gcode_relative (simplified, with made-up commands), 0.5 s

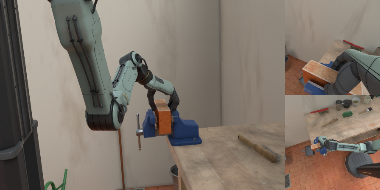R 351 571 152, 0 37 -93, 100 2 1, 46, tips 20 22 149, 26 88 150, 5 87 150, -16 86 145. Camera 179 -875 524, 6 97 -21, 100 -8 -6

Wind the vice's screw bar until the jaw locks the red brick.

G91 G1 X-6.7 Y-3.3 Z27.3 A-3.3 B-2.9 C2.0 S69.9
M100 (thumb) -0.1 -12.4 0.0
M100 (index) 1.0 13.6 0.1
M100 (middle) 1.0 12.6 0.1
M100 (ring) 0.0 14.7 0.0
